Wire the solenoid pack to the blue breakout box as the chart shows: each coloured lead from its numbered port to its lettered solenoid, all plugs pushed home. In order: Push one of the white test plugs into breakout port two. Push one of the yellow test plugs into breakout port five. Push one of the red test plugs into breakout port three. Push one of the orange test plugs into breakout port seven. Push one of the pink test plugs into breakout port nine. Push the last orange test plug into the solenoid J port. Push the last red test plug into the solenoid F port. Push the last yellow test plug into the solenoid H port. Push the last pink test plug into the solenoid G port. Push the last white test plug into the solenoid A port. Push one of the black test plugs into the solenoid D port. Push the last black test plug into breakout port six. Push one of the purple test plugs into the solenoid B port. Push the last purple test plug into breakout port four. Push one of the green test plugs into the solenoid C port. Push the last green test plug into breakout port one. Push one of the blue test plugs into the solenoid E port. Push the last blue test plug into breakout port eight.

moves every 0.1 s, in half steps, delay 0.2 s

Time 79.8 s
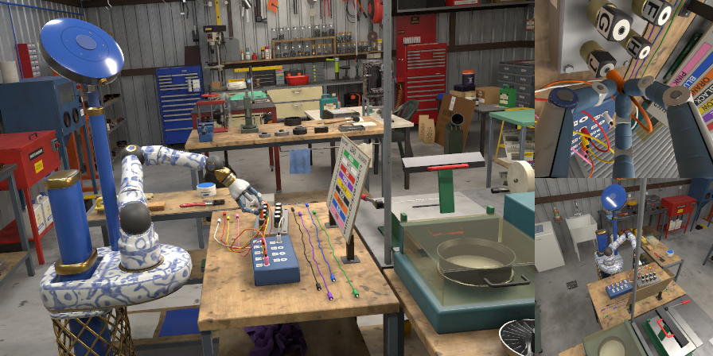C515 R481661717568572485569430482007t500482647i513501644m497501640e359605734

hold
R500510500
R498516501
R498518501
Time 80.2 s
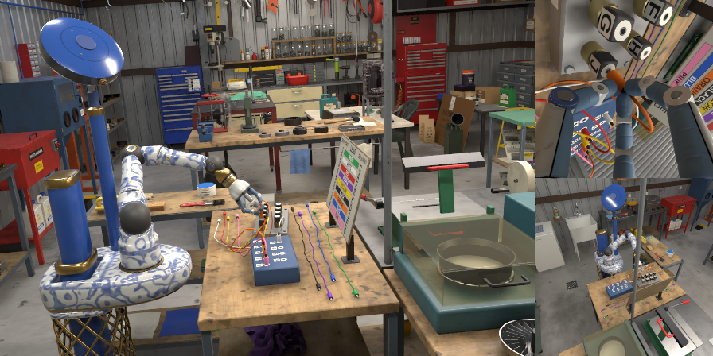C515 R481662717568572485569430482007t500482647i514502644m498502640e359605734

R499520503
R499524503e501514506
R500520500e503512505
R501520502e506506503
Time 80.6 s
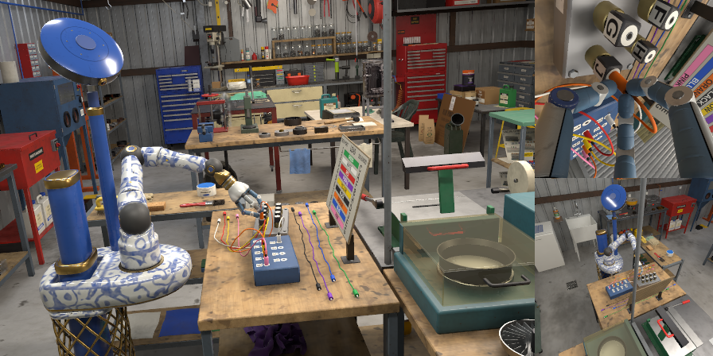C515 R481664717568571485569430482009t500482647i514504645m498505640e358606735

Re505502502
hold
hold
Re509494500
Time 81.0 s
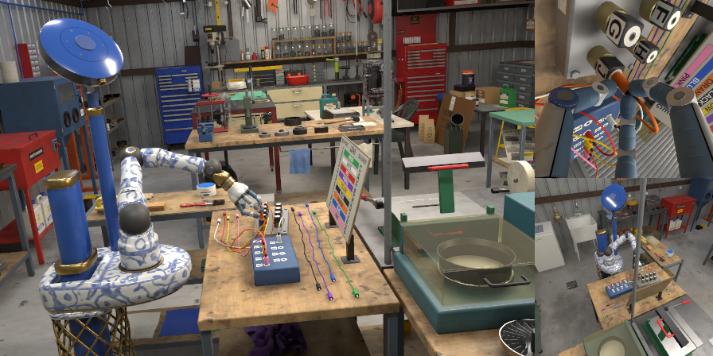C515 R480664717569571485569430482011t500482647i514506645m498507640e358607735

Rm512493491e515462482
Re522432465
Re528428459
Re531436460
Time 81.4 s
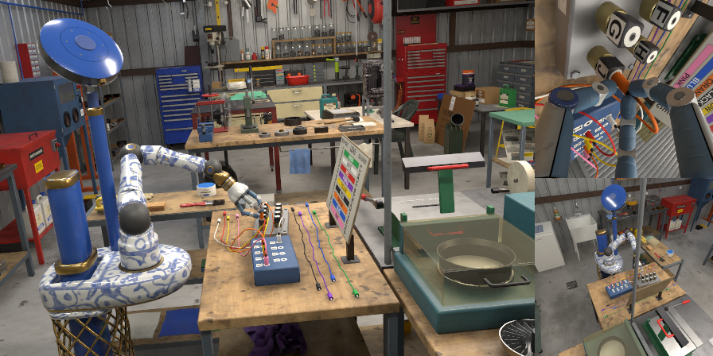C515 R480664717569571484569430482011t500482647i514507645m497508640e360599731

Re530448463
Re529456466
Re531462469
Re530466472
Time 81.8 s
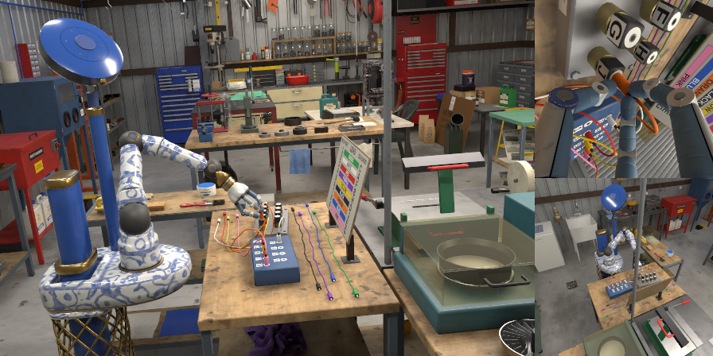C515 R480664717569571485569430482012t500482647i513507645m497508640e364587722

Re530470472
Re530474472
R505514502e531476474
Re531476474
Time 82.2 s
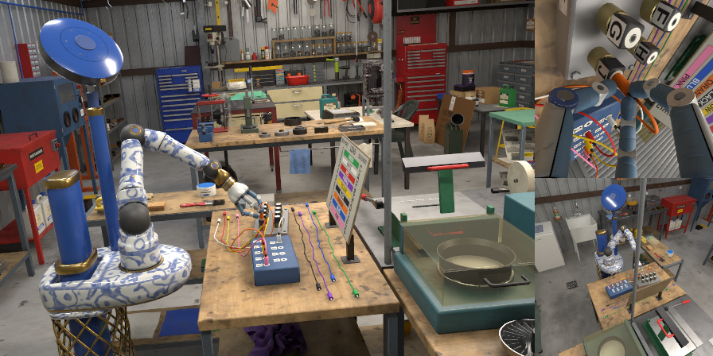C515 R480665717568571485569430481012t500482647i513507645m497508640e368580715

R505512502498498501500t500499499i504502502m490501505e531478474
R507500501t500499500i504503503m484504508e523480476
R512488500i505503503m482505509e514486481
R508484498i504502502m489502504
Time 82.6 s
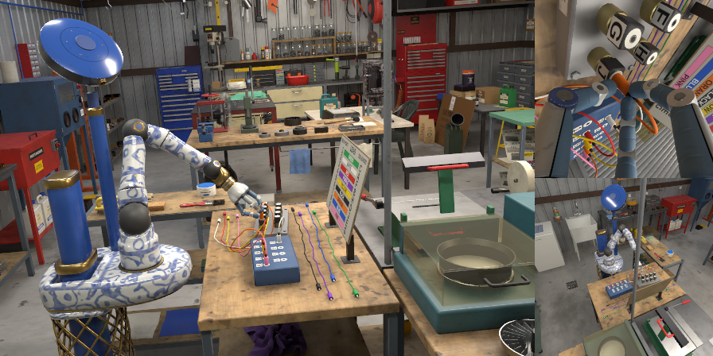C515 R480665718568571484569430483016t500482646i514509646m491508644e373575710

R499486498i501500500m498499500
R487474505m503498499
R473454508503502501500i499499499m503499499
R456434515507504501500
